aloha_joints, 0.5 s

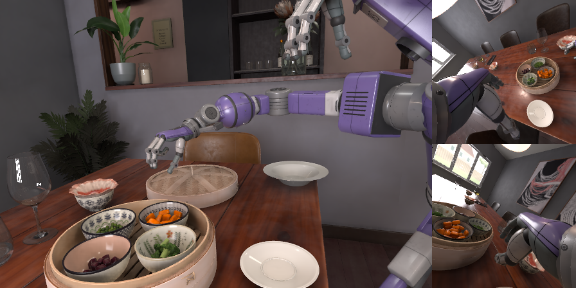R joints -47 107 77 80 117 -21 -18, 670 -410 908, 44 20 -87, 87 14 47, 37, tips 15 21 125, 24 73 125, 7 72 125, -10 40 66. L joints 159 14 -70 88 -95 109 -108, 485 -22 1169, 0 0 -100, -100 0 0, 96, tips 15 12 123, 21 -106 124, 4 -106 125, -13 -107 122. Torso joints 279. Camera 828 317 1126, -40 -89 -22, -91 42 -5
[2.766, 0.250, -1.216, 1.529, -1.659, 1.904, -1.890, 1.00, 0.015, 0.012, 0.123, 0.021, -0.106, 0.124, 0.004, -0.106, 0.125, -0.013, -0.107, 0.122, -0.822, 1.864, 1.342, 1.401, 2.036, -0.363, -0.321, 0.39, 0.015, 0.021, 0.125, 0.024, 0.073, 0.125, 0.007, 0.072, 0.125, -0.010, 0.040, 0.066, 0.279]

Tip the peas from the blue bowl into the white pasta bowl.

[2.767, 0.250, -1.215, 1.528, -1.658, 1.905, -1.891, 1.00, 0.015, 0.012, 0.123, 0.021, -0.106, 0.124, 0.004, -0.106, 0.125, -0.013, -0.107, 0.122, -0.935, 2.230, 1.502, 1.005, 2.257, -0.566, -0.749, 0.39, 0.015, 0.021, 0.125, 0.024, 0.073, 0.125, 0.007, 0.072, 0.125, -0.010, 0.040, 0.066, 0.278]
